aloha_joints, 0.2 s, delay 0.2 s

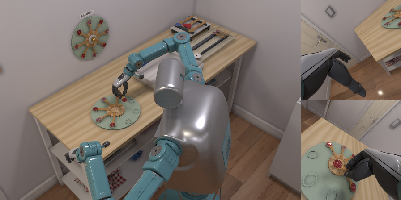R joints 130 68 -119 119 91 -45 11, 505 -244 895, -3 2 -100, 77 64 -1, 5, tips 16 36 124, 24 55 126, 6 58 125. L joints 65 78 -28 132 79 -82 35, 456 305 972, 0 0 -100, -97 26 0, 96, tips 15 12 123, 21 -106 124, 4 -106 125. Torso joints 189. Base. Camera -111 971 2120, 25 -68 -68, -95 -33 -2
[1.132, 1.353, -0.494, 2.310, 1.373, -1.437, 0.608, 1.00, 0.015, 0.012, 0.123, 0.021, -0.106, 0.124, 0.004, -0.106, 0.125, 2.261, 1.186, -2.084, 2.074, 1.584, -0.779, 0.198, 0.06, 0.016, 0.036, 0.124, 0.024, 0.055, 0.126, 0.006, 0.058, 0.125, 0.189, 0.000, 0.000, 0.000]

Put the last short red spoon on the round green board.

[1.136, 1.352, -0.493, 2.309, 1.375, -1.440, 0.608, 1.00, 0.015, 0.012, 0.123, 0.021, -0.106, 0.124, 0.004, -0.106, 0.125, 1.992, 1.086, -1.901, 1.901, 2.125, -0.969, -0.877, 0.00, 0.018, 0.050, 0.120, 0.022, 0.047, 0.123, 0.006, 0.052, 0.122, 0.188, 0.000, 0.000, 0.000]
